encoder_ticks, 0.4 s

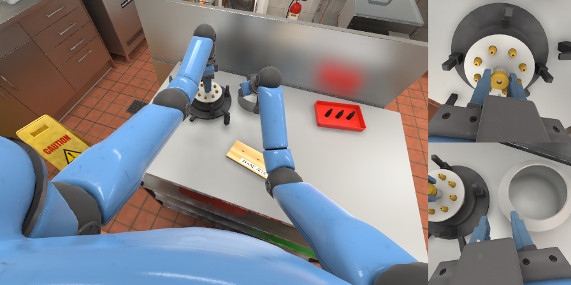R joints -17 35 84 5 -82 -8, 710 4 1027, 54 27 -80, 44 -90 0, 38. L joints -3 61 39 0 -100 -64, 734 179 1008, 0 -1 -100, -92 -39 0, 31. Torso joints 696. Base. Camera 97 13 1606, 50 11 -86, 21 -98 0
1849,2445,3005,2109,1113,1961,38,2013,2739,2491,2051,916,1322,31,696,0,0,2048

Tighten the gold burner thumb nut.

1848,2445,3006,2109,1112,1962,38,2015,2734,2500,2054,909,739,20,696,0,0,2048
